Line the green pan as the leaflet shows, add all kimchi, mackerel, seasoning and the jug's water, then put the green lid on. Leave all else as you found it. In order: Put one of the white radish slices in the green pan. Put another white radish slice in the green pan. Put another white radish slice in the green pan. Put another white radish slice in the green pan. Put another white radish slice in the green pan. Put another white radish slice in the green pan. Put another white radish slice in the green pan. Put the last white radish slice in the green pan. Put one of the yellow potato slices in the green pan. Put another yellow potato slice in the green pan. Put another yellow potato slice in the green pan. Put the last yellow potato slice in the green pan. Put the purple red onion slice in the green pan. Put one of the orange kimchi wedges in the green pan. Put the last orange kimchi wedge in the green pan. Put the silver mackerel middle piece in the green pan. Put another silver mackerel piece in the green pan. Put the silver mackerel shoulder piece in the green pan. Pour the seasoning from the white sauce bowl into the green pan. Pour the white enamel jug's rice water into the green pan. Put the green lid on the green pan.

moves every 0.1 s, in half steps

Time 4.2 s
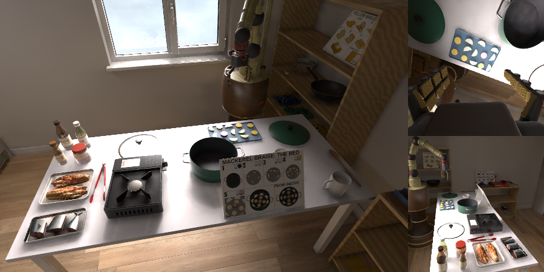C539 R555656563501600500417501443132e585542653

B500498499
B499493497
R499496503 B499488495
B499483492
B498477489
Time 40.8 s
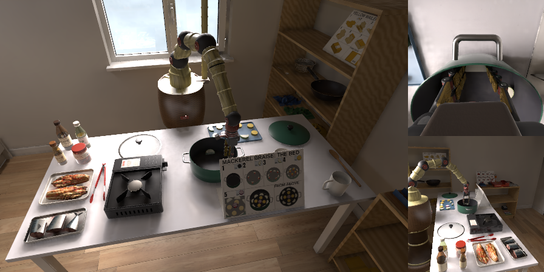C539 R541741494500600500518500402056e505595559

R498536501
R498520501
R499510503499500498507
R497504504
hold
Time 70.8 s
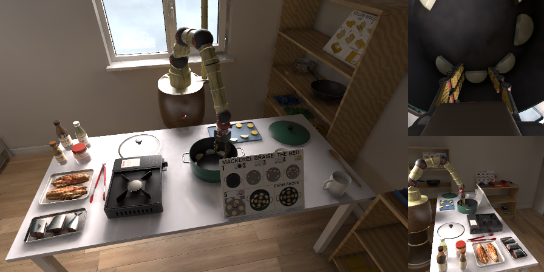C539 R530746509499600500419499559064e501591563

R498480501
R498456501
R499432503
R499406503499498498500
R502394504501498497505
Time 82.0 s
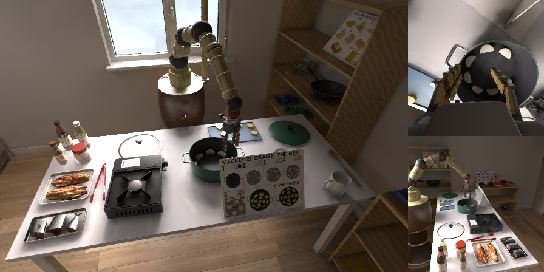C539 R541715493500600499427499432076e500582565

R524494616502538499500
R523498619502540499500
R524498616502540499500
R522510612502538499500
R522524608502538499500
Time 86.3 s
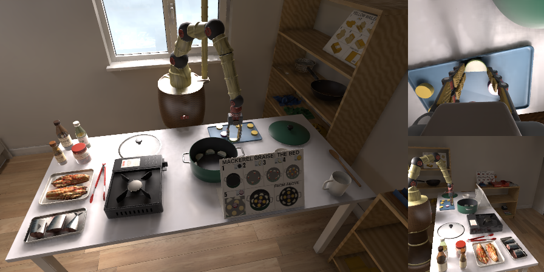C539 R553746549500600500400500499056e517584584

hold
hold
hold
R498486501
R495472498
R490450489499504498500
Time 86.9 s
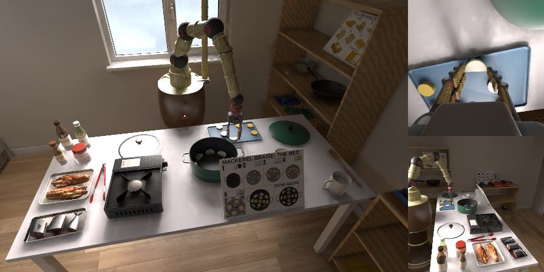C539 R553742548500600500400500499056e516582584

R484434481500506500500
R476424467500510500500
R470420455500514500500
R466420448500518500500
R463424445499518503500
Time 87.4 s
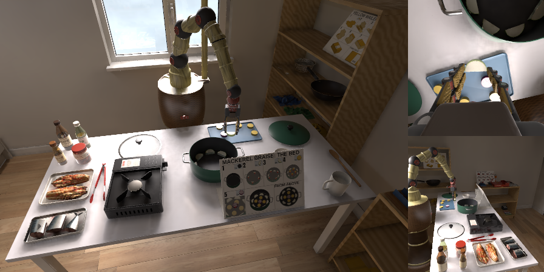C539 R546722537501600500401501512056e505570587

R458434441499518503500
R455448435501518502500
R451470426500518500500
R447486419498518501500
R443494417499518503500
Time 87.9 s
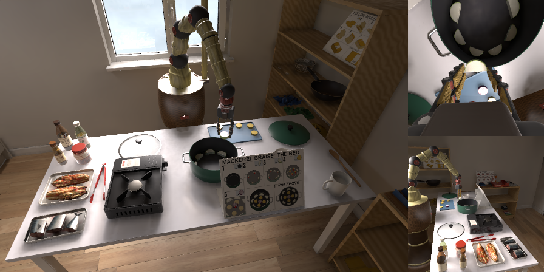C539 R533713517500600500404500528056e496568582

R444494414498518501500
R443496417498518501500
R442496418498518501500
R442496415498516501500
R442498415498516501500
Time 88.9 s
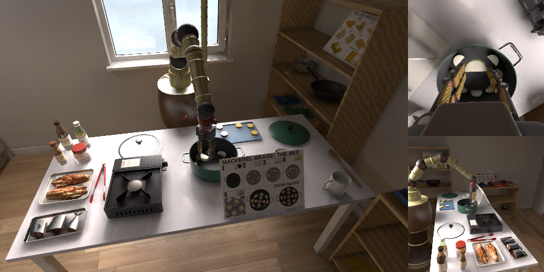C539 R505713473500600500418500557056e482583557

R478496471498506501500
R490496489498504501500
hold
hold
R498496501
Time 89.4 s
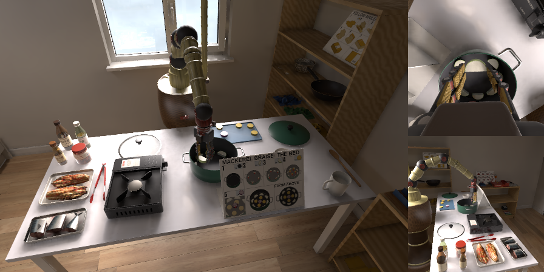C539 R503713470500600500419500559056e481584556

R498498501
R498508501
R496520502
R496540502
R495558503500498500500
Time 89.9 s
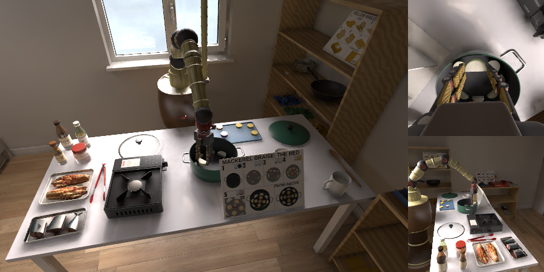C539 R503718470500600500419500559056e481587554

R496574505
R498580501
R499578503
R499568503
R497550504
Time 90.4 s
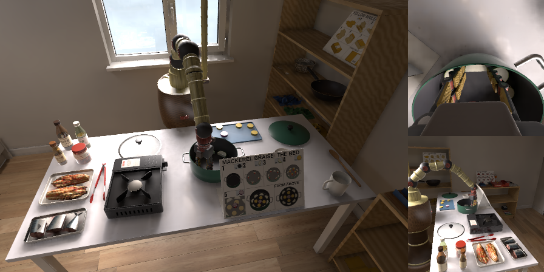C539 R503741470500600500419499558056e483600547

R497536504
R498520501
R499512503499500498507
R498502501
hold
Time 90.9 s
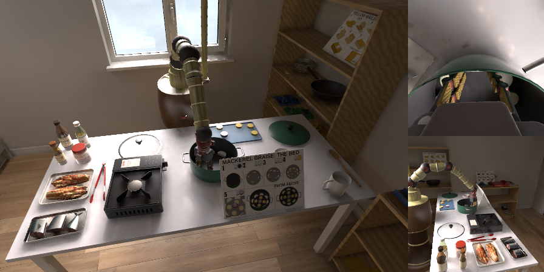C539 R503746470500600500419500558056e483605546

hold
hold
hold
hold
hold
R497490504
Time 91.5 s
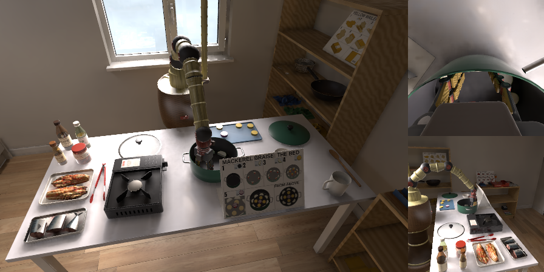C539 R503746470500600500419500558064e483605546

R497478504
R497450504
R497424504
R497398504501502502500
R500388509
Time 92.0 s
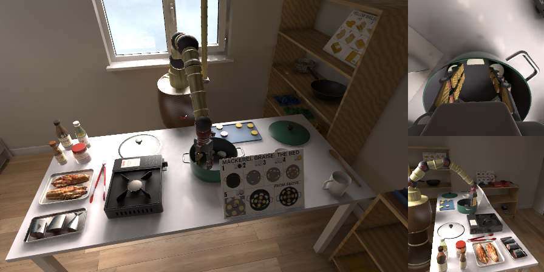C539 R502728471500600499419500559064e482594550

R507400530
R512424554
R520456586
R528480610500502500500
R529494622
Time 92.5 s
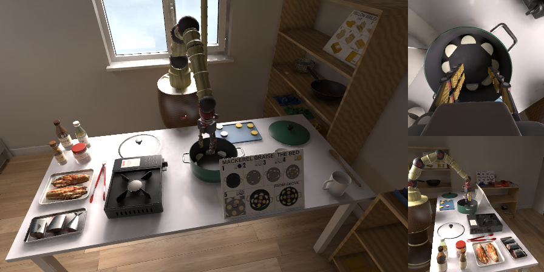C539 R508714491500600499420501559064e483576565

R530496624503502501500
R531498626
R530498624502502499500
R530498624
R530500627
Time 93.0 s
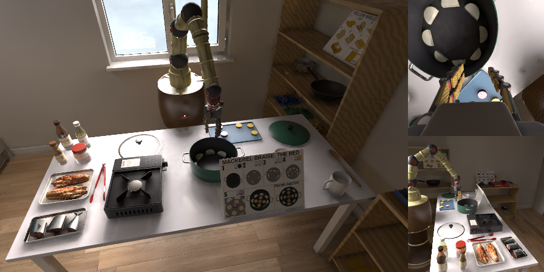C539 R516714521499600498420500560064e487564584

R530508624504502498500
R530518619
R529532616
R528542614502502499500
R527550612
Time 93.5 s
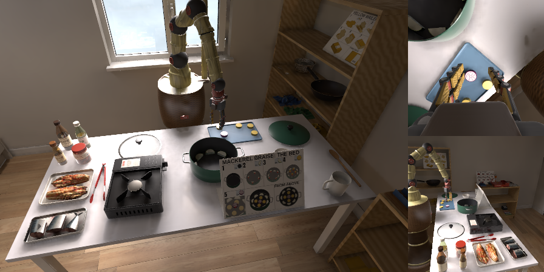C539 R525723556499600499421500562063e493561596

R528552611
R527548605
R522544595502502499500
R516532570
R510520545
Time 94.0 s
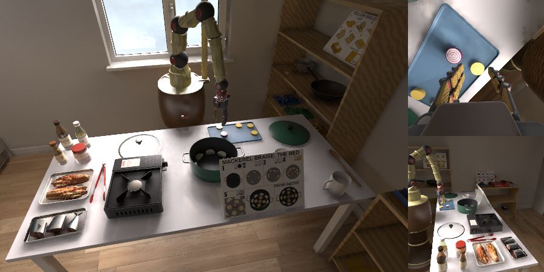C539 R531734580498600499422499563064e504566603

R504508521
hold
hold
hold
R499496503
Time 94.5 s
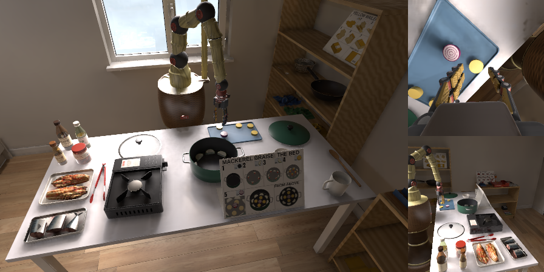C539 R532735581499600500422499563064e506567603

hold
R499496503
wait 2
R499504503
R499512503501500497500
R496522502
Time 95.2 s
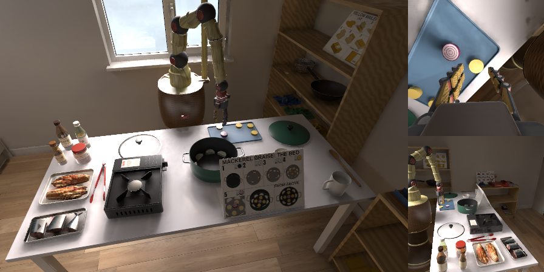C539 R532737582500600500422500563064e506568603

R496530502
R497532504
R499528503
R498520501
R496510502
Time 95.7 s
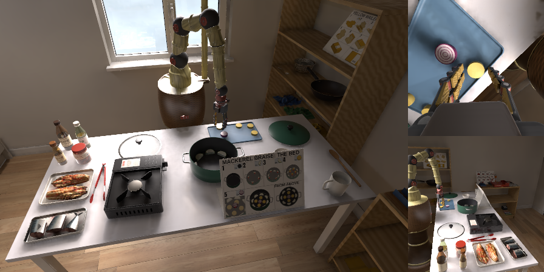C539 R532745582500600500422500563064e511575599

hold
R498498501
R498498501499500498478
hold
hold
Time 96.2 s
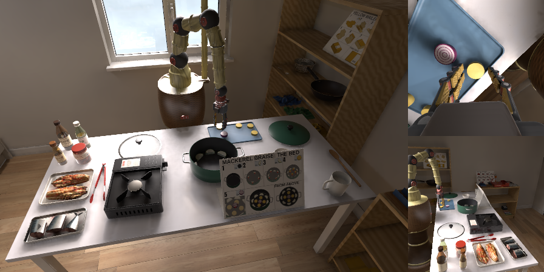C539 R532746582501600500422501563064e511575598

hold
hold
hold
hold
hold
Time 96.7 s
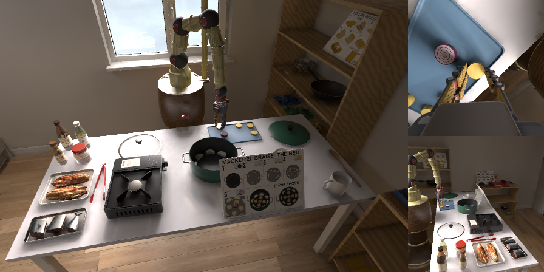C539 R532746582501600500422501563044e511575599

hold
hold
R498496501500500500497
R498494501
R498486501
R496474497
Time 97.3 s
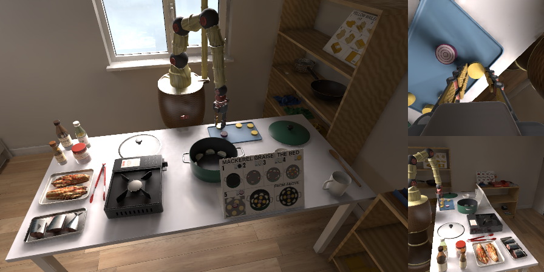C539 R532744582501600500422500563043e510574599

R493458486
R487446471501500502500
R482440448
R478442431
R474446419
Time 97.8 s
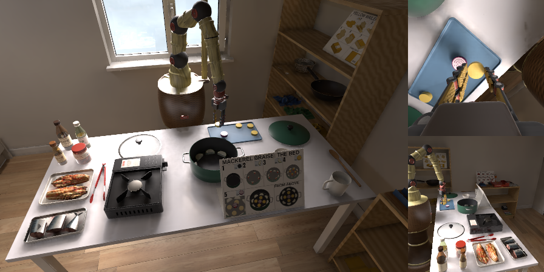C539 R528730569501600501422500563043e500565599

R472448415
R472446415
R472448415
R471450414
R471454414
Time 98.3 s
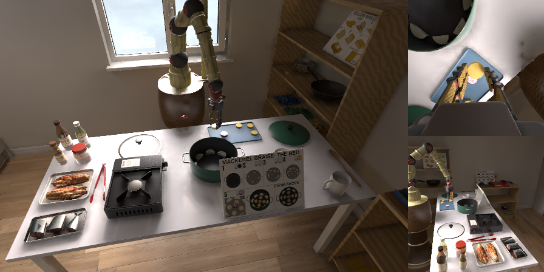C539 R520717546501600501422500563043e490560595

R470464412
R470476407
R469488406
R468494404
R468496404
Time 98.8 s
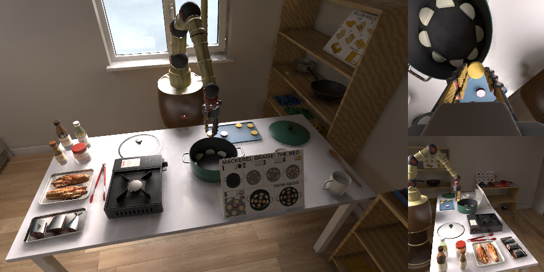C539 R513713520501600501422500563043e485563584

R468496404
R466498405
R467498407
R471496414
R474496423
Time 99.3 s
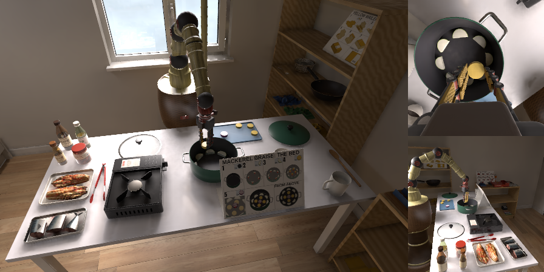C539 R505713494500600501422499562043e482572570

R480496445
R487496466
R493496486
hold
hold
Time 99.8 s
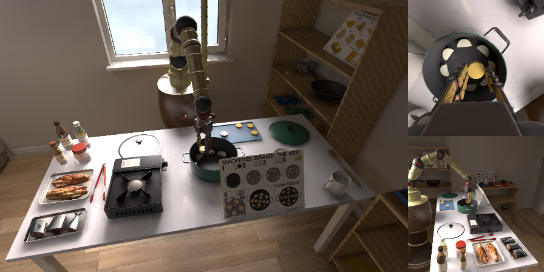C539 R502713488500600501422500562043e480575565

R499496503498500501500
hold
hold
Re505504484
hold
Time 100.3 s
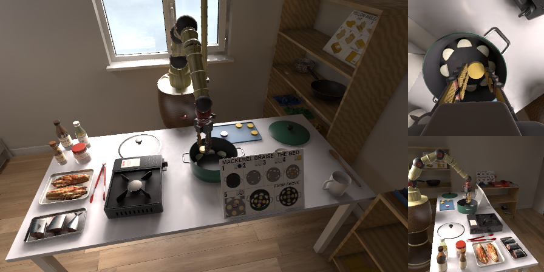C539 R503713488500600500422500562043e481575565

R498502501
R498510501
R497528504
R497550504
R498570501
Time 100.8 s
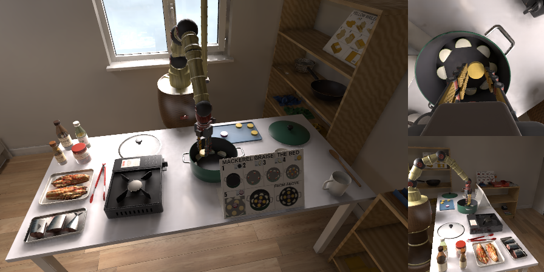C539 R503722488500600500422499563043e482579562

R498580501
R497580504
R497572504
R497558504
R498544501
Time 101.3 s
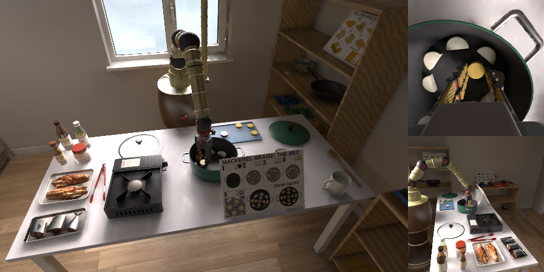C539 R503742488500600501422499563043e484592554

R498528501
R499516503
R498506501499500498507
hold
hold
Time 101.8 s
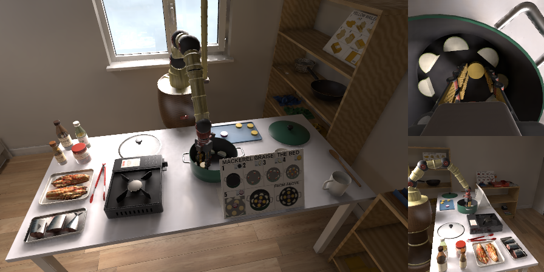C539 R503746488500600500422500562043e484595552

hold
hold
hold
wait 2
R499488503
R499476503
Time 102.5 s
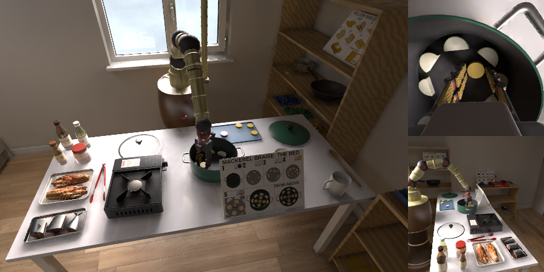C539 R503745488500600500422500563050e484595553

R499452503
R497426504
R499400503
R502388508500500500513
R513400525
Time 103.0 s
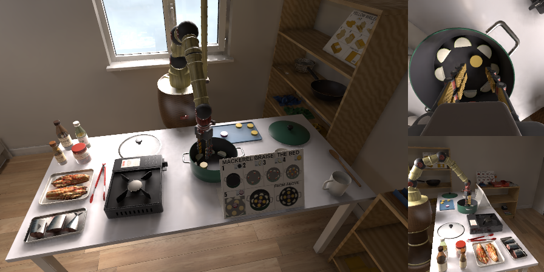C539 R503722489501600499422501563050e482581561

R528426549
R548458574
R560480595
R567494607
R568496609
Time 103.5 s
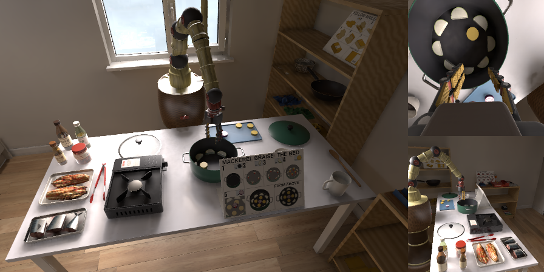C539 R517714509500600499422500563063e488568576

R568498609
R568498609
R568506609
R567516607
R566526606
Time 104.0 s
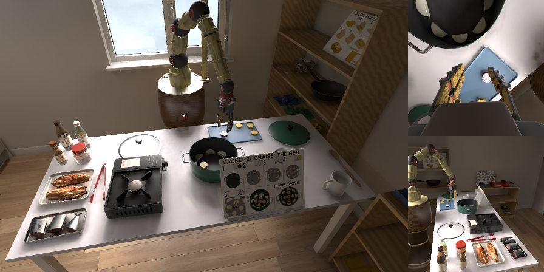C539 R537717541499600499422500563063e497564590

R567534603
R564536602
R564538602
R565538604
R565538604
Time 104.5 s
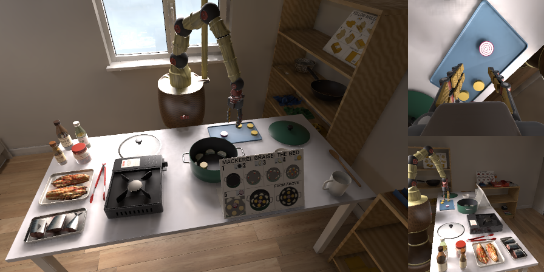C539 R554727566499600499422500563063e511568600

R560536598
R554532587
R540522565
R526514541
R510504520
